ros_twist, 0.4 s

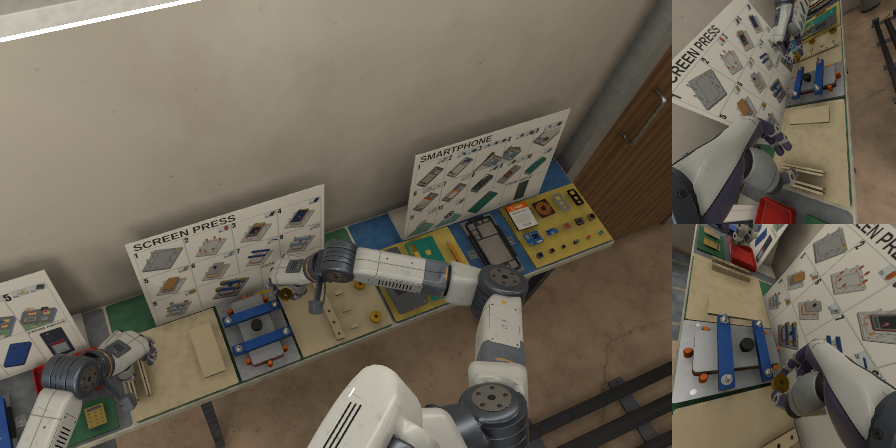R 538 -78 83, -1 0 -100, 63 77 0, 12, tips 15 29 124, 16 67 125, 6 45 63, -10 42 56, -22 42 51. L 479 265 119, 0 0 -100, -57 82 0, 26, tips 15 -26 124, 24 -68 125, 7 -67 125, -10 -41 66, -21 -39 59. Base. Camera -12 158 1404, 44 -27 -86, -40 -91 8

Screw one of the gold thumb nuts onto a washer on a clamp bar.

right_twist: {linear: {x: 0.001, y: 0.220, z: 0.050}, angular: {x: -0.01, y: -0.01, z: -0.17}}
right_gripper: {position: 0.000}
right_thumb: {thumb_x: 0.000, thumb_y: 0.000, thumb_z: 0.000}
right_index: {index_x: 0.000, index_y: 0.000, index_z: 0.000}
right_middle: {middle_x: 0.000, middle_y: 0.000, middle_z: 0.000}
right_ring: {ring_x: 0.000, ring_y: 0.000, ring_z: 0.000}
right_little: {little_x: 0.000, little_y: 0.000, little_z: 0.000}
left_twist: {linear: {x: 0.000, y: 0.000, z: 0.000}, angular: {x: 0.00, y: 0.00, z: 0.00}}
left_gripper: {position: 0.026}
left_thumb: {thumb_x: 0.000, thumb_y: 0.000, thumb_z: 0.000}
left_index: {index_x: 0.000, index_y: 0.000, index_z: 0.000}
left_middle: {middle_x: 0.000, middle_y: 0.000, middle_z: 0.000}
left_ring: {ring_x: 0.000, ring_y: 0.000, ring_z: 0.000}
left_little: {little_x: 0.000, little_y: 0.000, little_z: 0.000}
cmd_vel: {linear: {x: 0.000, y: 0.000}, angular: {z: 0.000}}
